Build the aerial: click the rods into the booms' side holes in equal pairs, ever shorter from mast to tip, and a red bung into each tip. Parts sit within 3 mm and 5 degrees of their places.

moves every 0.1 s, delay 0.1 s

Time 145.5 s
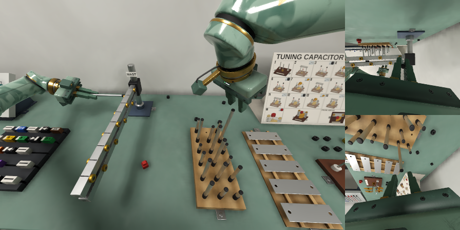C543 R547557323541589521454500589028e576489264 L418578368595531504504474597009e383548296 E517543

L513500499
L514499499
L514498498
L512499498
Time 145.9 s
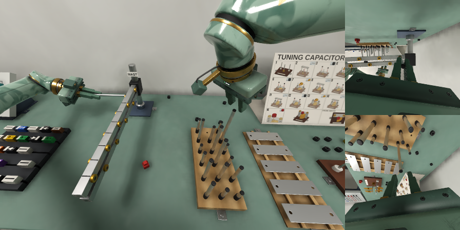C543 R547557323541588521454500589028e577489264 L422578368595531505503474596009e382548294 E517543

L505499499
L498499499
L497499499
hold
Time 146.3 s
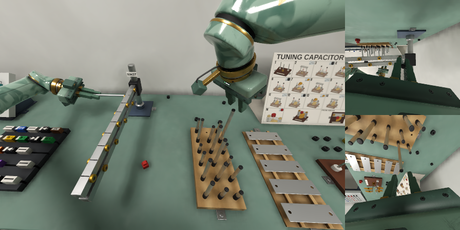C543 R547557323541589521454500589028e576489264 L420578368595531505504474597009e382548295 E517543

hold
R499506500
R498512500
R498515499
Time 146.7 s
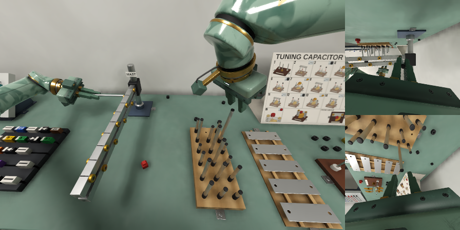C543 R547558323541589521454500589028e576489264 L420578368595531505504474597009e382548295 E517543

R498514499
R499514499
R499514499
R500508499 L498498499
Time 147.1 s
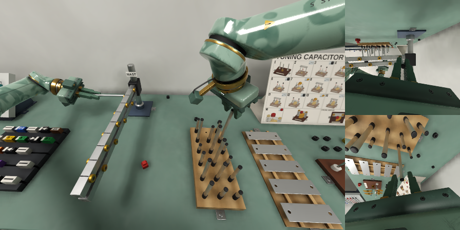C543 R546564323541589521454500589028e576492267 L420578368595531504504474597009e382548295 E517543

hold
R500499499
hold
R499500499500500500472 L498498499500500500519
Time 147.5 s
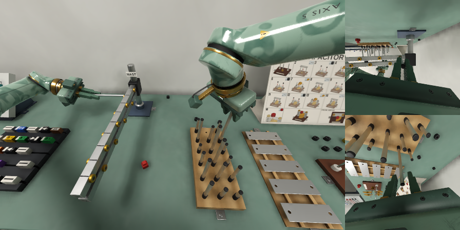C543 R546566323541589521454500589028e576493268 L420578368595531504504474597009e382549295 E517543

hold
R500499499
hold
hold
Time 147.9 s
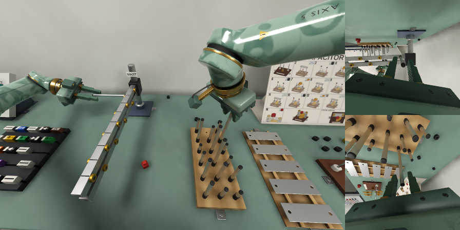C543 R546567323541589521454500589028e576493268 L420577368595531504504474597028e382548296 E517543

hold
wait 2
R500498500 L500498499
R500488500 L501492497
R501475499500500501500 L504485496
